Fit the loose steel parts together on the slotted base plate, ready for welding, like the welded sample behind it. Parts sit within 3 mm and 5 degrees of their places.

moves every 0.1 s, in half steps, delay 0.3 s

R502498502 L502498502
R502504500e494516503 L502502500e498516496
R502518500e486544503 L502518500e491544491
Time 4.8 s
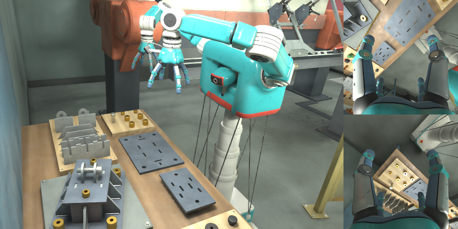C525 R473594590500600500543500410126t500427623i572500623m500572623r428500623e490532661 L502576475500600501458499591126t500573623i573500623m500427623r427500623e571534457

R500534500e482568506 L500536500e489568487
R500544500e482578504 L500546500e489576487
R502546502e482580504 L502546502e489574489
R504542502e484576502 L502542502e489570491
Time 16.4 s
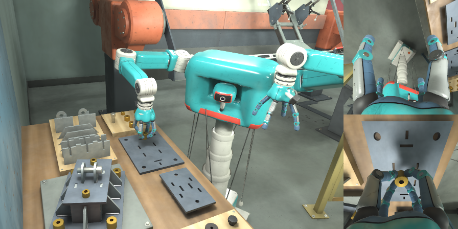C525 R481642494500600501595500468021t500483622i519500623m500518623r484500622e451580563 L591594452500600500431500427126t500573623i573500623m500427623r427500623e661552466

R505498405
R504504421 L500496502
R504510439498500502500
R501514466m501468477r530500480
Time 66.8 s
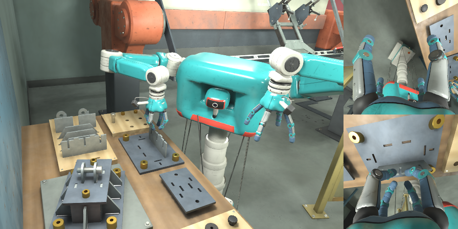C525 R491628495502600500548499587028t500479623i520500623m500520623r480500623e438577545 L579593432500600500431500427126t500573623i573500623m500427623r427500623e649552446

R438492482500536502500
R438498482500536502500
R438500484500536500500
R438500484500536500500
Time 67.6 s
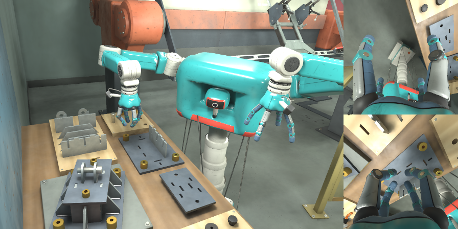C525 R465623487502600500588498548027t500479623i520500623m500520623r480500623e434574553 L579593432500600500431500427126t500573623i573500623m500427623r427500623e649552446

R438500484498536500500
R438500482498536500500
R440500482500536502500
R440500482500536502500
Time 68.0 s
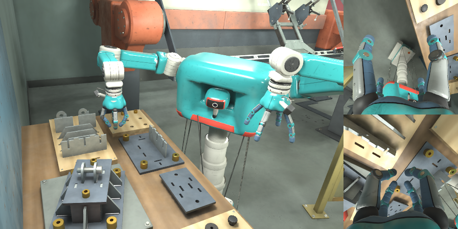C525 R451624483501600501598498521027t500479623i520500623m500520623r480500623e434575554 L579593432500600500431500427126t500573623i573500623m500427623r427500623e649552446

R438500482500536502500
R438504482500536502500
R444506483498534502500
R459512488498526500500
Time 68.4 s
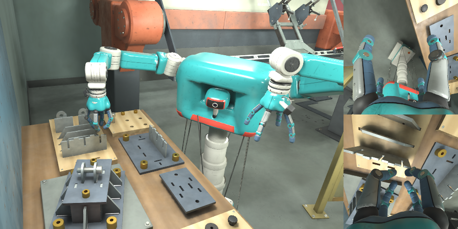C525 R437625479501600500600499493027t500479623i520500623m500520623r480500623e435576552 L579593432500600500431500427126t500573623i573500623m500427623r427500623e649552446

R471516493500518500500
R486514497
R498510500
R502504502
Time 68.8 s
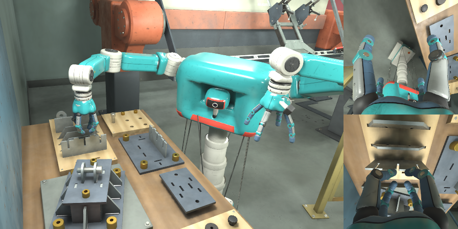C525 R426628475502600500596499471027t500479623i520500623m500520623r480500623e436577547 L579593432500600500431500427126t500573623i573500623m500427623r427500623e649552446

R502500502
hold
R500498502
hold
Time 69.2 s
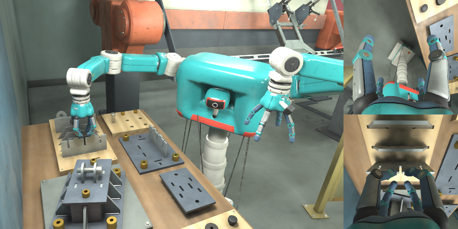C525 R425630475501600500595499469027t500479623i520500623m500520623r480500623e437579546 L579593432500600500431500427126t500573623i573500623m500427623r427500623e649552446

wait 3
R502496504
hold
R502498502
hold
hold
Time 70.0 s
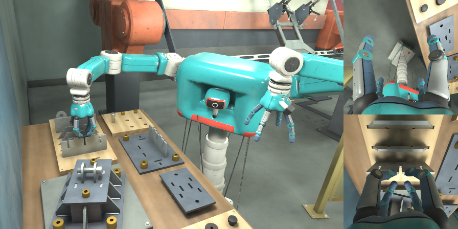C525 R425630475501600500595499469027t500479623i520500623m500520623r480500623e437579547 L579593432500600500431500427126t500573623i573500623m500427623r427500623e649552446

R500512502498500500500
R500526502
R500532502
R500532502
R500526502
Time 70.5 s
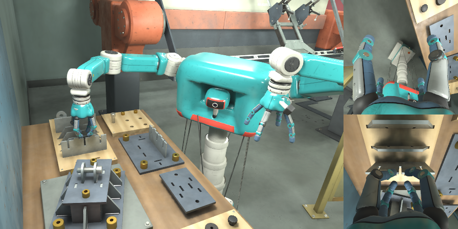C525 R425632475501600500595499469027t500479623i520500623m500520623r480500623e436580547 L579593432500600500431500427126t500573623i573500623m500427623r427500623e649552446

R500516502
R502506502
hold
hold
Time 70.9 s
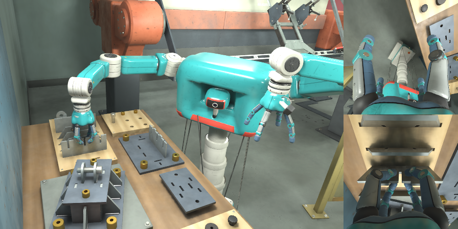C525 R425639475501600500595499469027t500479623i520500623m500520623r480500623e436583547 L579593432500600500431500427126t500573623i573500623m500427623r427500623e649552446

hold
Rt500505500i496500500m500495500r505500500
hold
Rt500505500i496500500m500495500r505500500
Rt500505500i496500500m500494500r505500500
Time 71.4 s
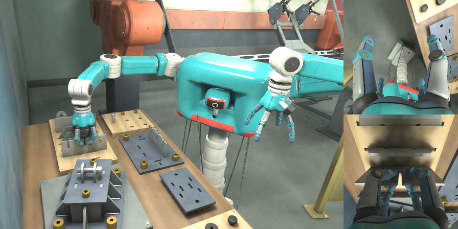C525 R425640475501600500595499469027t500479623i520500623m500520623r480500623e436584547 L579593432500600500431500427126t500573623i573500623m500427623r427500623e649552446

Rt500505500i496500500m500495500r505500500
Rt500505500i496500500m500494500r505500500
Rt500501500i495500500m500494500r506500500
Ri495500500m500499499r506500499
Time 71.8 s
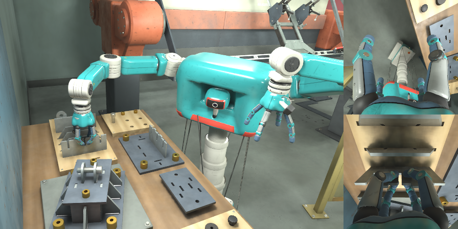C525 R425640475501600500595499469014t500486623i516500623m500514624r486500623e436584547 L579593432500600500431500427126t500573623i573500623m500427623r427500623e649552446

Rt500503499i499500500m500497499r502500499
Rt500513494i487500493m500484491r514500492
R500498502t500521487i475500482m500472481r525500481
Rt500525482i469500474m500466472r532500473
R500490502i470500476m500468473
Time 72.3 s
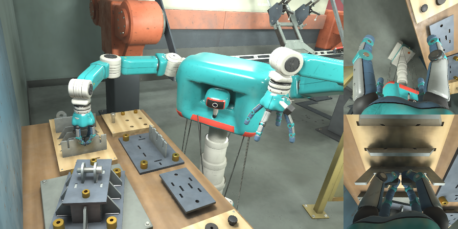C525 R425640475501600500595499469011t500487624i513500624m500511624r489500624e436584547 L579593432500600500431500427126t500573623i573500623m500427623r427500623e649552446

R500476502
R508460503500494500500t500522484
R521450506500484500500
R537442508498476500500
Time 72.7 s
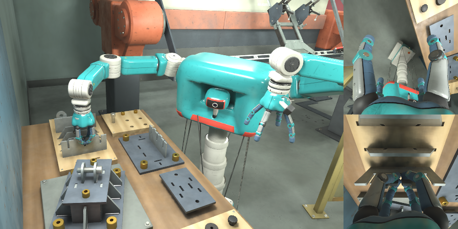C525 R425640475501600500595499469005t500490623i510500622m500509623r491500623e436584547 L579593432500600500431500427126t500573623i573500623m500427623r427500623e649552446

R552440513500468500500
R562444516500464500500
R564446518500464500500
R564448518500464500500
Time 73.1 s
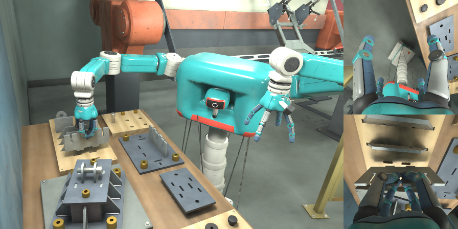C525 R429632476501600500598499479005t500490623i510500622m500509623r491500622e435579549 L579593432500600500431500427126t500573623i573500623m500427623r427500623e649552446

R566448518500464500500e503470506
R566450518500464500500
R566448518500464500500
R564450518500464500500
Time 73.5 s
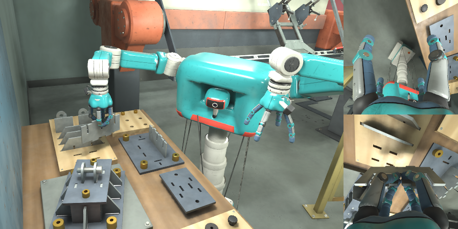C525 R442621479501600500600499507005t500490623i510500622m500509623r491500622e435574552 L579593432500600500431500427126t500573623i573500623m500427623r427500623e649552446

R564450516500464500500
R566450516500464500500
R568452517500464500500
R570466517500464500500
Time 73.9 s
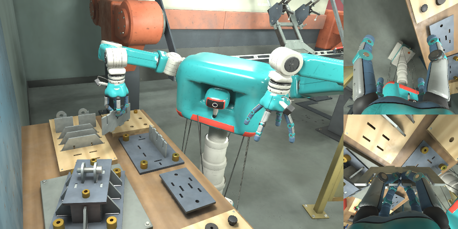C525 R455612483501600500595499531005t500490623i510500622m500509623r491500622e436569552 L579593432500600500431500427126t500573623i573500623m500427623r427500623e649552446

R568492517500464500500
R554524515500464500500
R533554511500464500500
R515570505500464500500
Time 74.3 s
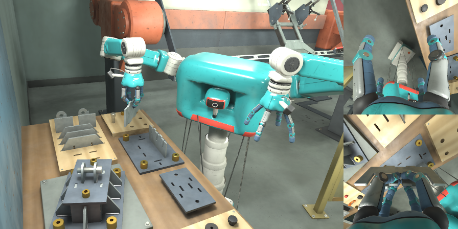C525 R471602487500600500581500559005t500490623i510500622m500509623r491500622e438564550 L579593432500600500431500427126t500573623i573500623m500427623r427500623e649552446

R504574502500464500500
R500574502500462500500
R500572502500462500500
R502564504500468500500
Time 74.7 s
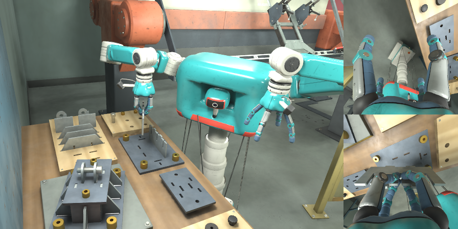C525 R479611489500600500564500577005t500490623i510500622m500509623r491500622e438570548 L579593432500600500431500427126t500573623i573500623m500427623r427500623e649552446

R502550502500476500500
R500534502500486500500
R500518502
R502506502
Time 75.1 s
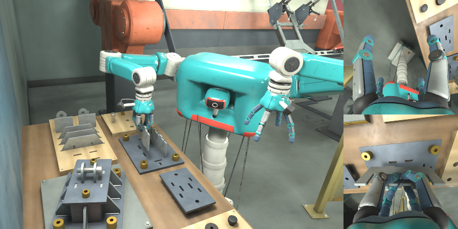C525 R479631489501600500537500593005t500490623i510500622m500509623r491500622e436580547 L579593432500600500431500427126t500573623i573500623m500427623r427500623e649552446

R502500502498500500500
hold
hold
hold
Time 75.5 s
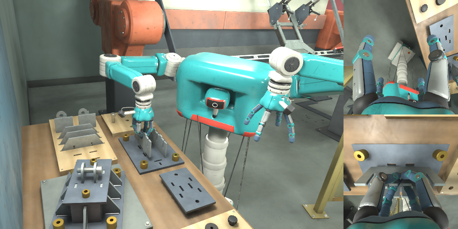C525 R479637488501600500531500595005t500490623i510500622m500509623r491500622e436583547 L579593432500600500431500427126t500573623i573500623m500427623r427500623e649552446

R500494502500500500500
R498500504500500498500
R498504504
R498504504
R500504502
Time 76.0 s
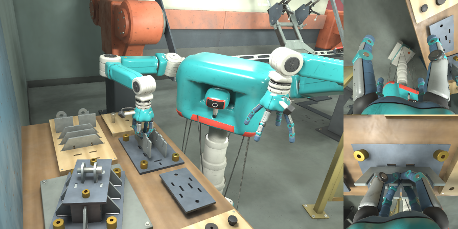C525 R479637488501600500531500595005t500490623i510500622m500509623r491500622e436583547 L579593432500600500431500427126t500573623i573500623m500427623r427500623e649552446

R502504502
R502504502
R502506502
R502506502
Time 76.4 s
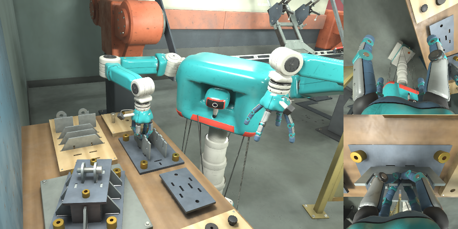C525 R479640489501600500531500595005t500490623i510500622m500509623r491500622e435585548 L579593432500600500431500427126t500573623i573500623m500427623r427500623e649552446

R500502502
R500498502
hold
hold
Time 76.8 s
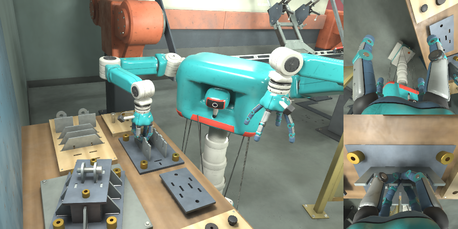C525 R479642489502600500531500595005t500490623i510500622m500509623r491500622e435586548 L579593432500600500431500427126t500573623i573500623m500427623r427500623e649552446

R500500502t500513492i482500488m500480487r519500488
Rt500501499i498500499m500498499r502500499
Rt500499500i501500500m500501500r499500500
Rt500498500i503500500m500503500r497500500
Rt500497500i503500500m500503500r497500500
Rt500493500i507500500m500509500r492500500
Rt500491500i510500501m500510500r490500500
Rt500494500i507500501r492500500
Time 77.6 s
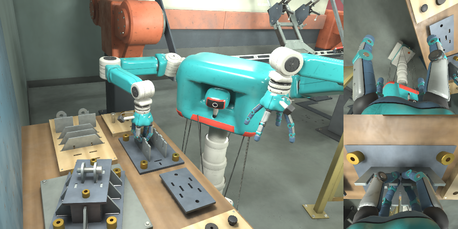C525 R479642489501600499531500595009t500488623i512500623m500511624r489500623e435586548 L579593432500600500431500427126t500573623i573500623m500427623r427500623e649552446

R502498502t500498500i502500500m500504500r496500500
Rm500501500r499500500
R502486502i499500500
R500464502m500499500
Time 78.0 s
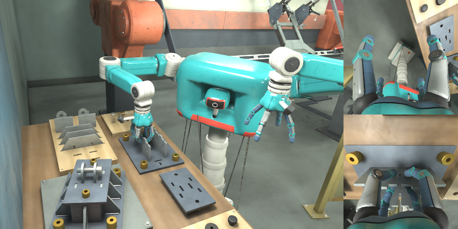C525 R479643489501600500531500595025t500480623i519500623m500519623r482500623e435586548 L579593432500600500431500427126t500573623i573500623m500427623r427500623e649552446

R498448502500504500500
R496446504500516500500e498468504
R487450509500526500500e497468512
R472456519500532500500e489470531
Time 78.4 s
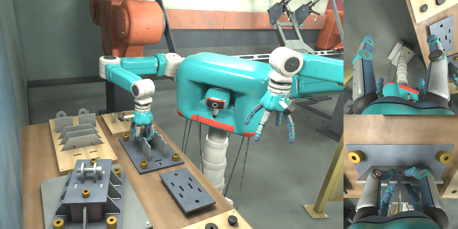C525 R479639489501600500531500595028t500480623i520500623m500521623r479500623e435585548 L579593432500600500431500427126t500573623i573500623m500427623r427500623e649552446

R458462526500536500500e484476544
R449474531502536500500
R445482534500536500500
R445490534500536500500
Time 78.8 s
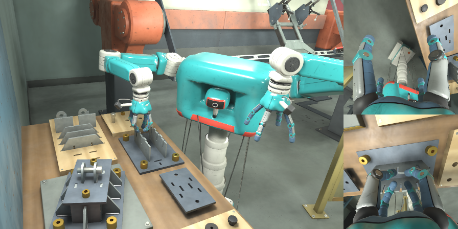C525 R477630490501600499544500590027t500480623i520500623m500520623r479500623e434578552 L579593432500600500431500427126t500573623i573500623m500427623r427500623e649552446

R445496534500536500500
R443498536500536500500
R443498536500536500500
R443498534500536500500
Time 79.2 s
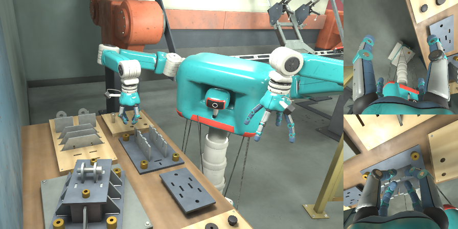C525 R463625498501600499570500572027t500480623i520500623m500520623r479500623e431575563 L579593432500600500431500427126t500573623i573500623m500427623r427500623e649552446

R445498534500536500500
R445498534502536500500
R443496534502536500500
R443496534500536502500
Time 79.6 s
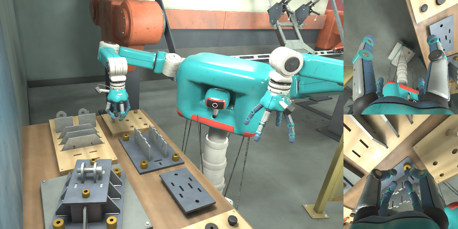C525 R452625504501600499585499552027t500480623i520500623m500520623r479500623e429574575 L579593432500600500431500427126t500573623i573500623m500427623r427500623e649552446

R443498534500536502500
R443498536500536500500
R445498536500536500500
R445498534500536500500
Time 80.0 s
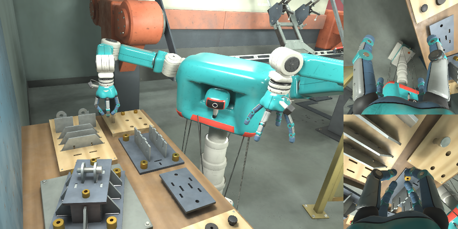C525 R439625511501600500596499527027t500480623i520500623m500520623r479500623e429573585 L579593432500600500431500427126t500573623i573500623m500427623r427500623e649552446

R443500534500536500500
R443502534500536502500
R451508529500532502500
R462512524500526500500
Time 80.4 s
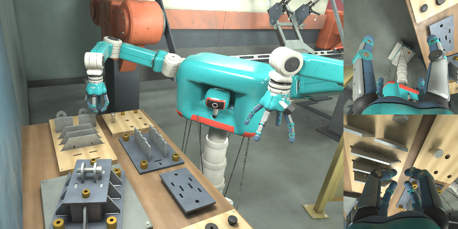C525 R426625519501600500600499499027t500480623i520500623m500520623r479500623e429572593 L579593432500600500431500427126t500573623i573500623m500427623r427500623e649552446

R475514515500516500500
R491512507
R500510502
hold
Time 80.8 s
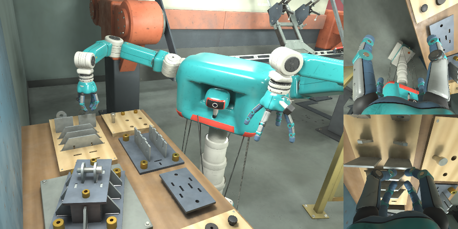C525 R415627525500600499596499474027t500480623i520500623m500520623r479500623e430572597 L579593432500600500431500427126t500573623i573500623m500427623r427500623e649552446

R500500502
hold
hold
hold
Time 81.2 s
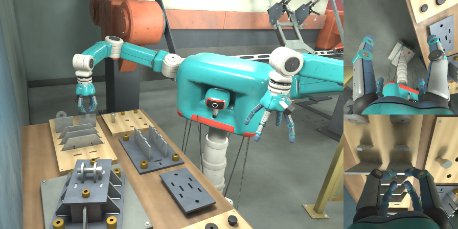C525 R413630526500600499595499469027t500480623i520500623m500520623r479500623e430573598 L579593432500600500431500427126t500573623i573500623m500427623r427500623e649552446

R502508500
R500518500502500500500
R500522500
R500522500
R502518502
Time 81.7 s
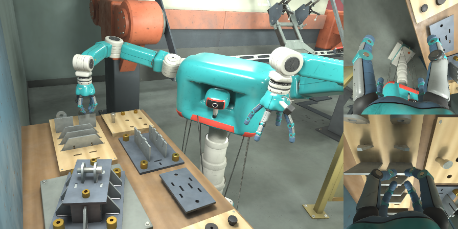C525 R412631527500600499595500469027t500480623i520500623m500520623r479500623e430573598 L579593432500600500431500427126t500573623i573500623m500427623r427500623e649552446

R502512502
hold
hold
hold
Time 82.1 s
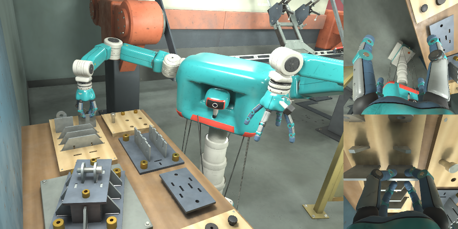C525 R412637526501600501595500469027t500480623i520500623m500520623r479500623e429575597 L579593432500600500431500427126t500573623i573500623m500427623r427500623e649552446

Rt500505500i495500500m500495500r504500500
hold
Rt500505500i495500500m500494500r504500500
Rt500505500i495500500m500494500r505500500
Rt500505500i495500500m500494500
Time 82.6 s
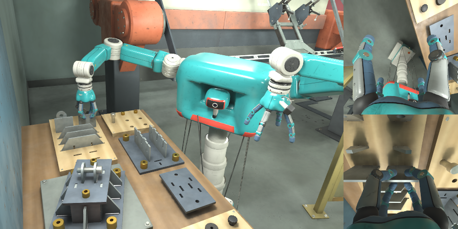C525 R412637526501600500595500469025t500481623i519500623m500519623r480500623e429575597 L579593432500600500431500427126t500573623i573500623m500427623r427500623e649552446

R500498502t500505500i495500500m500494500r505500500
Rt500501500i494500500m500498499r505500500
Ri499500499r505500500
Rt500506497i493500496m500491496r506500497
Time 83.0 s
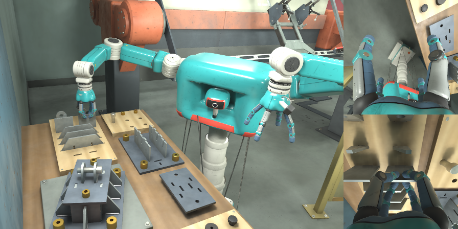C525 R412637526501600500595500469014t500487623i514500623m500513624r484500623e429575597 L579593432500600500431500427126t500573623i573500623m500427623r427500623e649552446

Rt500515491i480500487m500478487r518500488
Rt500523485i470500477m500468477r528500478
Rt500524483i468500474m500466473r530500476
R500488502
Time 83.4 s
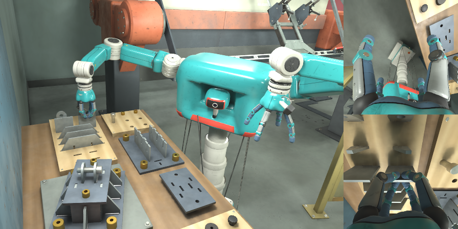C525 R412637526501600500595500469009t500489623i511500623m500511624r489500623e429575597 L579593432500600500431500427126t500573623i573500623m500427623r427500623e649552446

R500476502t500522484
R504458500e504480502
R510440495
R523428488
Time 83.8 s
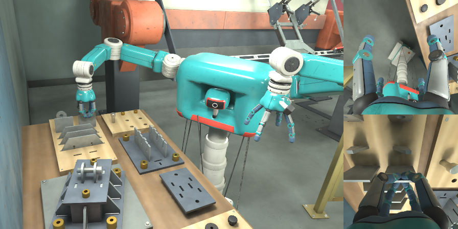C525 R412637527501600500595499469005t500491622i509500622m500510623r490500622e429575597 L579593432500600500431500427126t500573623i573500623m500427623r427500623e649552446

R542424474
R563434462
R576452452
R581466450
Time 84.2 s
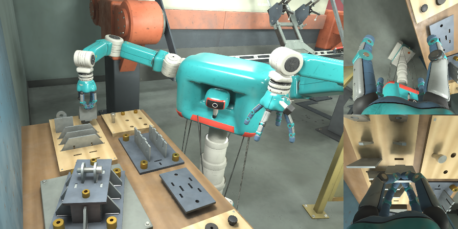C525 R416624524500600500595500469005t500491622i509500622m500510623r490500622e430571596 L579593432500600500431500427126t500573623i573500623m500427623r427500623e649552446

R585474447
R585476447
R585476447
R585476447
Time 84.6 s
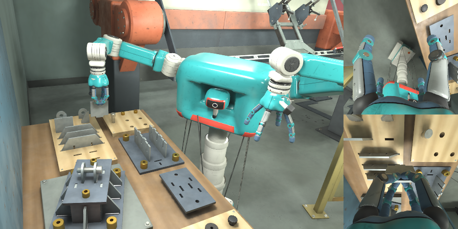C525 R430615515500600500595500469005t500491622i509500622m500509623r490500622e429569587 L579593432500600500431500427126t500573623i573500623m500427623r427500623e649552446

R585478447
R583478448e519486424
R583476448e525482423
R585476447
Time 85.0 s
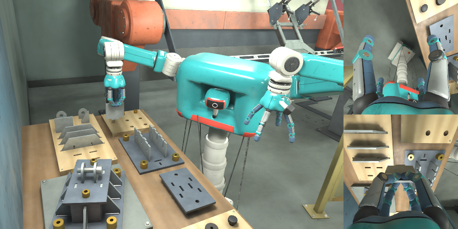C525 R451610502500600500595500469005t500491622i509500622m500510623r490500622e430569572 L579593432500600500431500427126t500573623i573500623m500427623r427500623e649552446

R585478449
R585476447
R583476448498500500500
R583486448
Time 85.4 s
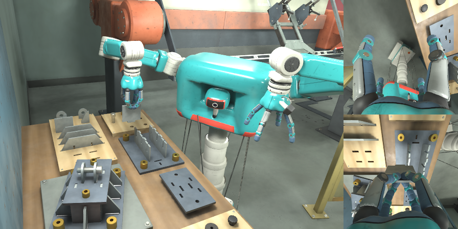C525 R468607491501600501595500469005t500491622i509500622m500510623r490500622e436566555 L579593432500600500431500427126t500573623i573500623m500427623r427500623e649552446

R583504450
R570532457
R547564471
R525586485
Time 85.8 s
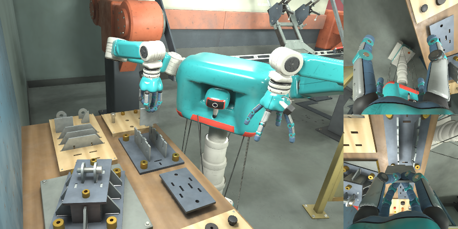C525 R489603478501600500595500469005t500491622i509500622m500510623r490500622e446563538 L579593432500600500431500427126t500573623i573500623m500427623r427500623e649552446

R510594495
R502586500
R500568502
R500544504
